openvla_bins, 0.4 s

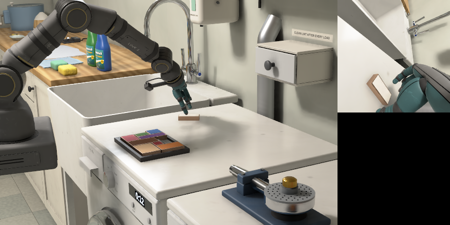R 62 -13 1837, 38 91 18, 21 -27 94, 39, tips 13 4 104, 12 74 105, 5 37 62. Base. Camera 1373, -4 -96 -27

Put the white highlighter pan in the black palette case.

130 130 134 127 118 122 125 128 128 128 128 128 128 128 128 128 128 128 128
